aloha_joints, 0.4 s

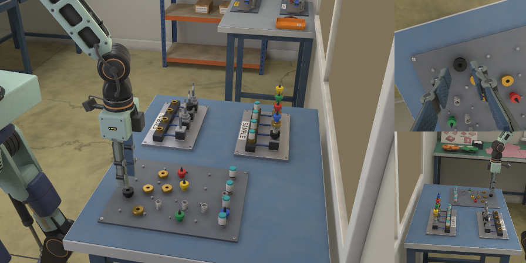R joints 27 35 30 121 -31 32 18, 442 -8 60, 0 1 -100, -13 99 1, 37. Torso joints 397. Base. Camera 863 -750 673, -27 82 -51, 95 31 0
[0.470, 0.603, 0.525, 2.106, -0.544, 0.562, 0.318, 0.27, 0.397, 0.000, 0.000, 0.000]

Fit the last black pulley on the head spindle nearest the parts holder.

[0.460, 0.610, 0.516, 2.105, -0.556, 0.557, 0.330, 0.27, 0.397, 0.000, 0.000, 0.000]
